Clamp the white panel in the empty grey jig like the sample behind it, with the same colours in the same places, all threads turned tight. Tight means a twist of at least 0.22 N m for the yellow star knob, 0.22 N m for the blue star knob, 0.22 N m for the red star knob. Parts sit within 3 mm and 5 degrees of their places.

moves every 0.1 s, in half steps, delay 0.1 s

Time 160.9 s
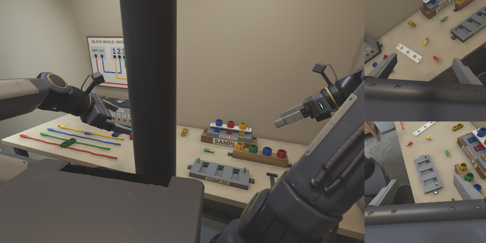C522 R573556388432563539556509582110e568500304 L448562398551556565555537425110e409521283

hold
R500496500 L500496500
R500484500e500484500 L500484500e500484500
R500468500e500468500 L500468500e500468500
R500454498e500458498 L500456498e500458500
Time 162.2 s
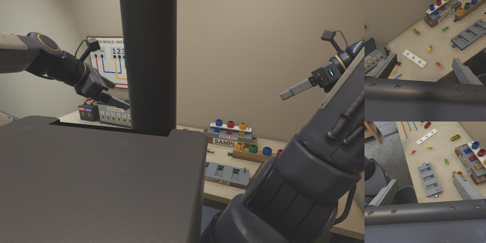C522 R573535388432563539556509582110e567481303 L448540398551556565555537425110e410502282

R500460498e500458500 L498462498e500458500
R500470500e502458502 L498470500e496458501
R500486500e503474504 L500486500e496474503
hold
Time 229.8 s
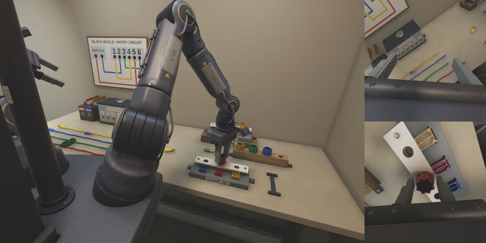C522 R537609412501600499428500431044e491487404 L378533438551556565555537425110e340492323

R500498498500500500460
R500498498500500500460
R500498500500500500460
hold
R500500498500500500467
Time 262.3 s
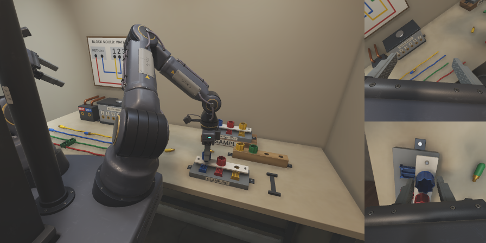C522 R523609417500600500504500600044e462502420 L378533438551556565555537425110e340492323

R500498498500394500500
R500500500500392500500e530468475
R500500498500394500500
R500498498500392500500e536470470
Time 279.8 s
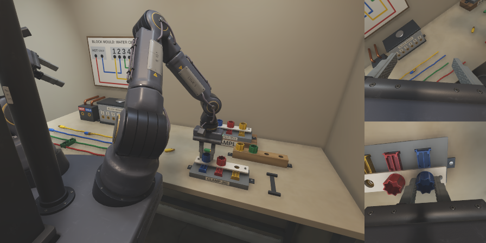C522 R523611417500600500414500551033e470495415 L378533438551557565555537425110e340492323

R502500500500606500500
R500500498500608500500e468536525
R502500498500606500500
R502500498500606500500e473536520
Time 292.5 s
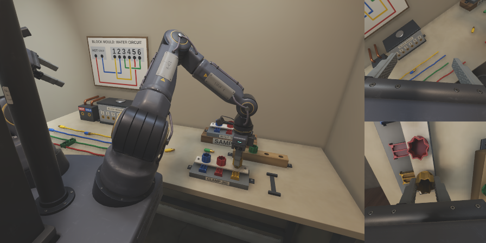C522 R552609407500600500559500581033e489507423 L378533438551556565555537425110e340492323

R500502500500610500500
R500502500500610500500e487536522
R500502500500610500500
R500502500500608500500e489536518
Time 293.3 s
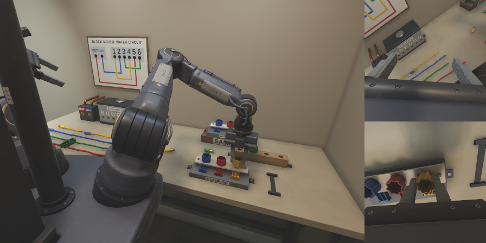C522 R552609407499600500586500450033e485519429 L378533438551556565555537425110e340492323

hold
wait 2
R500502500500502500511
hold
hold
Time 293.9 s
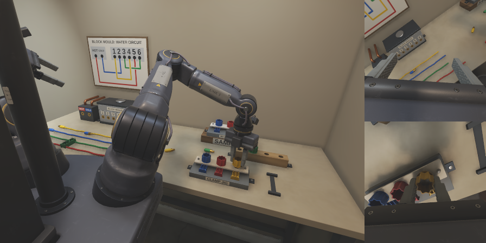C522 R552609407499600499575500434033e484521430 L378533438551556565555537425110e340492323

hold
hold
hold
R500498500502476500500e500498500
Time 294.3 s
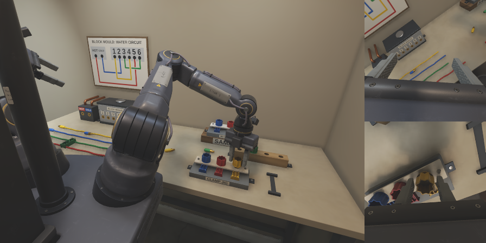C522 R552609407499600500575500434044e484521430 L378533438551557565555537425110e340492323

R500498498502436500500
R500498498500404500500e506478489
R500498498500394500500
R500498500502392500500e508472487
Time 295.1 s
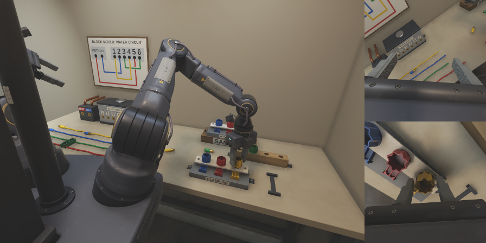C522 R552609407499600500585501553044e487512425 L378533438551557565555537425110e340492323

R500500498500394500500e513470478
R500500500502394500500
R500498498502394500500e516468475
R498498498500394500500
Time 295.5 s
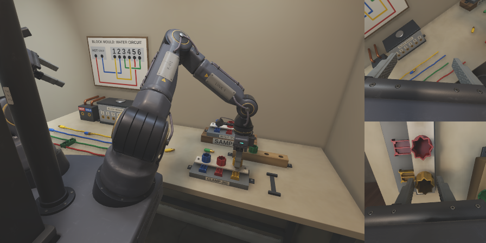C522 R552609407500600500523500597044e490505420 L378533438551557565555537425110e340492323

R498498498500392500500
R500498500500392500500e521470466
R500498498500392500500
R500498498500392500500e521474466
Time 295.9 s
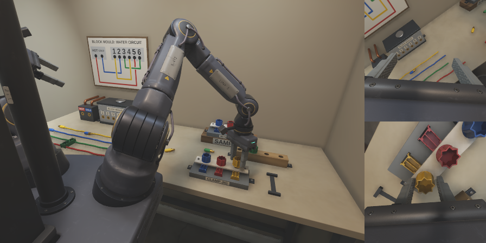C522 R552609407500600500447500585044e495498414 L378533438551557565555537425110e340492323

R500498498502394500500
R500498498502392500500
R500498498500392500500e525478464
R498498498500392500500
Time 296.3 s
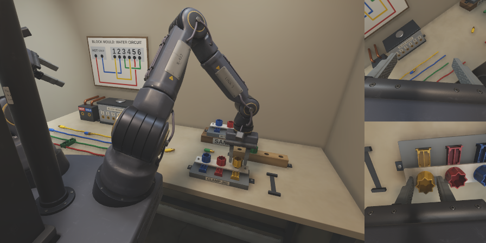C522 R552609407499600500401499512044e501491404 L378533438551556565555537425110e340492323

R498500500500394500500
R500498498500394500500e523486464
R500498498502394500500
R500498498502416500500
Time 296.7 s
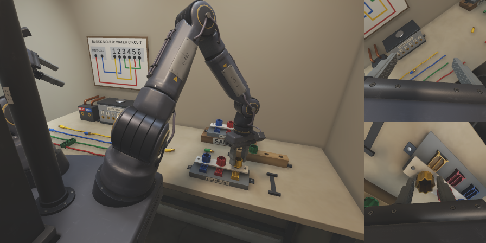C522 R552609407500600500420500439044e506488396 L378533438551557565555537425110e340492323

R500498498500456500500
hold
hold
R498500500
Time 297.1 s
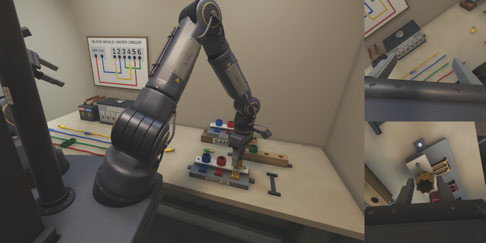C522 R552609407500600500434499425044e508487394 L378533438551556565555537425110e340492323

hold
hold
R498500500
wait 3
R500500498500500500460
R500500498500500500460
R500500500500500500460
R500498500
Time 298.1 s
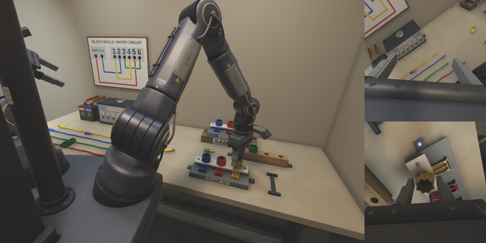C522 R552609407499600500433499425044e508487394 L378533438551556565555537425110e340492323

R500498500500500500466
hold
R500498498502524500500e492502511
R500500498500566500500
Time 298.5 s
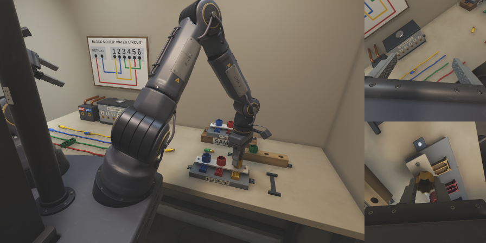C522 R552609407499600499434499425033e508487394 L378533438551556565555537425110e340492323

R498500500500596500500
R498500500498608498500
R498500498498606500500e472518541
R500500498500606500500
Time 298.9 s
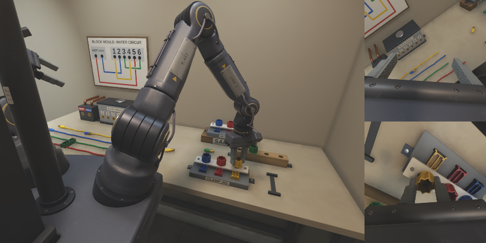C522 R552609407500600500403500476033e504489400 L378533438551557565555537425110e340492323

R500500498500608500500e474524541
R500500500500610500500
R500500500500608500500
R500500498500606500500e476530540
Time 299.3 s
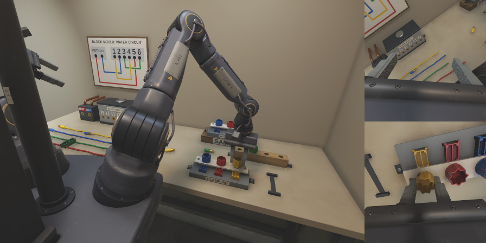C522 R552609407500600500415500552033e498494409 L378533438551557565555537425110e340492323

R498500498500608500500
R498500498500608500500
R500500498500608502500e479536534
R500500498500608502500
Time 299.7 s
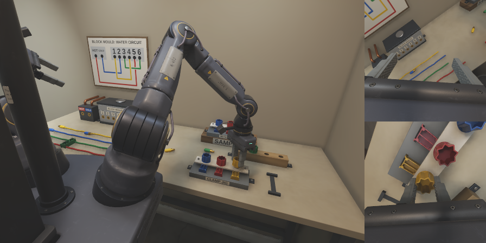C522 R552610407500600500475500597033e493500416 L378533438551557565555537425110e340492323

R498500500498608500500
R498500500498608500500e482534527
R498500500500606500500
R498500500502606500500e487532522
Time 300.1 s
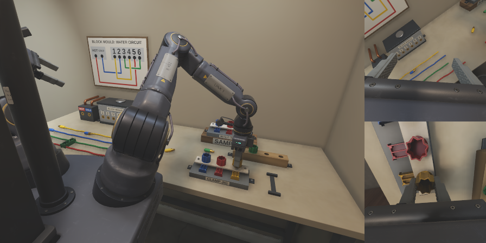C522 R552610407500600499559501580033e488509424 L378533438551557565555537425110e340492323

R498500500502608500500
R500500500502610500500e491532518
R500500500500608500500
R500500502500606500500e490532516
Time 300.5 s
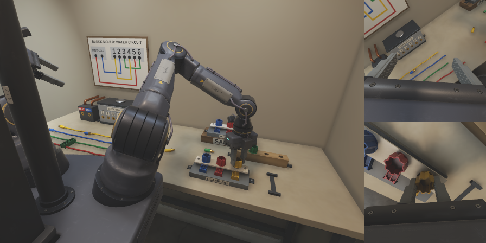C522 R552610407500600500597500524033e486515427 L378533438551557565555537425110e340492323

R500500502502608500500
R500500502502608500500e494528513
R500500502502584500500
R500500502502544500500
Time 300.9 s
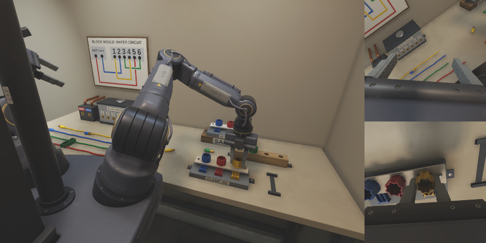C522 R552610407499600499586500449033e484521430 L378533438551556565555537425110e340492323

hold
hold
R502500502502500500511
hold
hold
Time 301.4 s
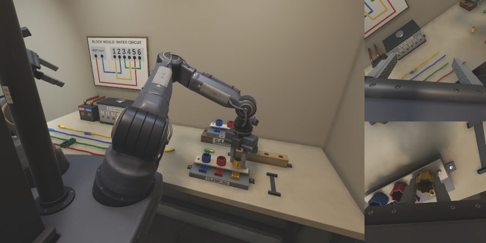C522 R552610407499600499574500433033e484522431 L378533438551556565555537425110e340492323

hold
hold
hold
R499498496500492500500
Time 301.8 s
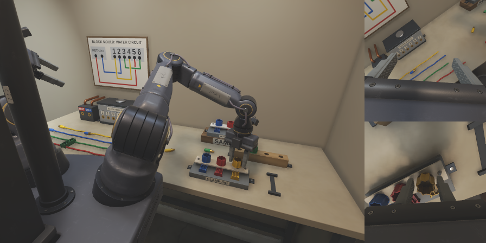C522 R552610408499600500574500433044e484522431 L378533438551557565555537425110e340492323

R498498498500456500500
R498498498500416500500e503482491
R500500498502394500500
R500500498502394500500e508474487
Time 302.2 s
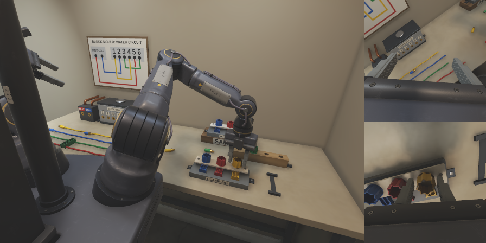C522 R552610407499600500591501459044e485520430 L378533438551557565555537425110e340492323

R500498498500394500500
R500498498500392500500e508472487
R500498500502392500500
R500498498500394500500e511470482
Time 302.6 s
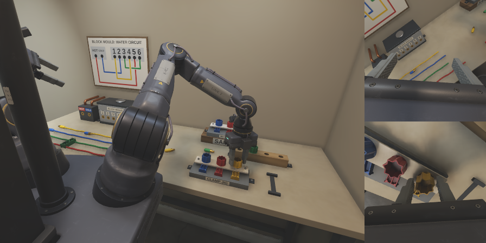C522 R552610407499600500593501536044e487514427 L378533438551556565555537425110e340492323

R500498498500392500500
R500498498500394500500e515470477
R500498498502394500500
R500500498502394500500e516470475
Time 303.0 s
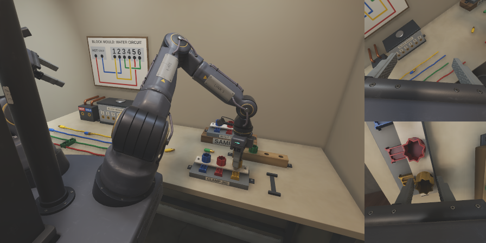C522 R552610407499600500541501591044e490507422 L378533438551556565555537425110e340492323

R500500498500390500500
R498500498500392500500
R500498500500394500500e519470469
R500498498500392500500
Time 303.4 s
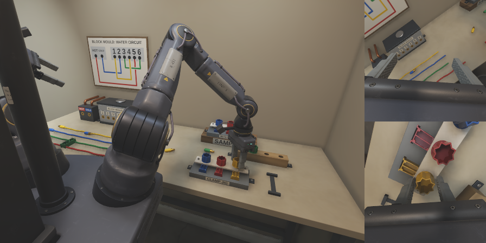C522 R552610407499600500456500590044e495499414 L378533438551557565555537425110e340492323

R500498498500392500500e521474468
R498498498502392500500
R498498498500394500500
R500498500500394500500e525478464
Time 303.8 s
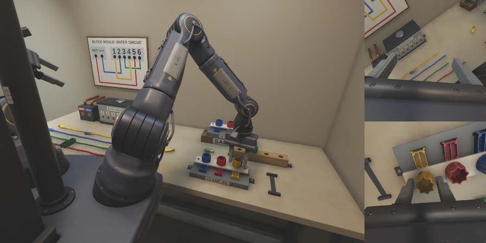C522 R552610407500600500405500532044e500493406 L378533438551556565555537425110e340492323

R500498500500392500500
R500498498502392500500e525484464
R500498498502396500500
R500500498500400500500
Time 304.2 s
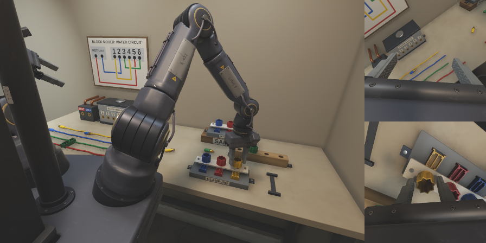C522 R552610407500600500406500465044e504490401 L378533438551556565555537425110e340492323

R498498500500434500500
hold
hold
R500500498
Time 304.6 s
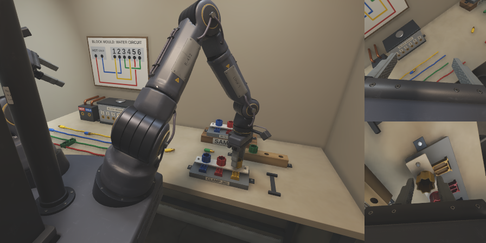C522 R552610407500600500434500425044e507488396 L378533438551556565555537425110e340492323

R500500498500500500460
R500500498500500500460
R500498498500500500460
R500498498500500500460
hold
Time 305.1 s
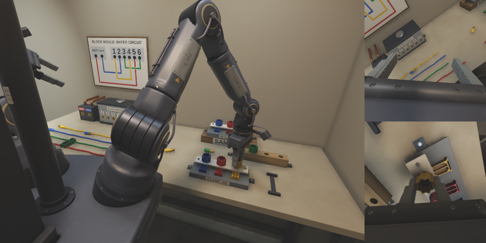C522 R552610407500600500434500425033e508488396 L378533438551556565555537425110e340492323

hold
R500498500500508500500
R500500500500544500500
R498500500500584500500e479512534
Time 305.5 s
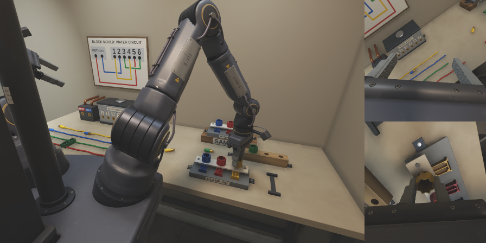C522 R552610407500600500429500429033e507488396 L378533438551556565555537425110e340492323

R498500500500602500500
R498500500498606500500
R500500498498610500500e472522541
R500500498500606500500
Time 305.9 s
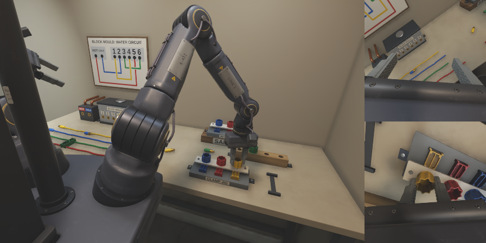C522 R552610407500600500400500495033e503491403 L378533438551557565555537425110e340492323

R500500498500608500500e472526541
R498500498500608500500
R498500500500606500500
R498500498500608500500e476532538
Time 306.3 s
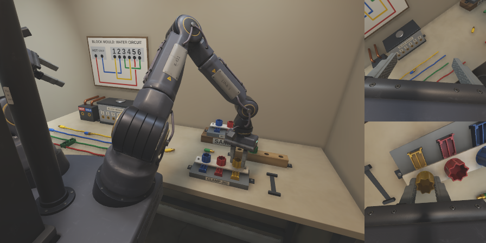C522 R552610407500600500426500567033e497496411 L378533438551557565555537425110e340492323

R500500498500608502500
R500500500500608502500
R498500500500608500500e479536532
R498500500500608500500
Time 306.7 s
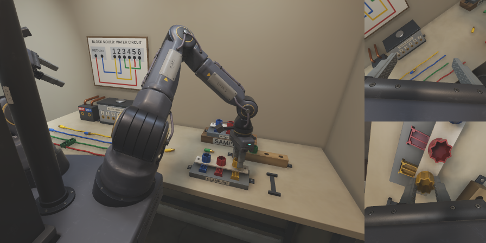C522 R552610407499600500495500600033e493502418 L378533438551557565555537425110e340492323

R498500500500608500500
R500500500500610500500e486534525
R500500500500608500500
R500500500502606500500e487534520
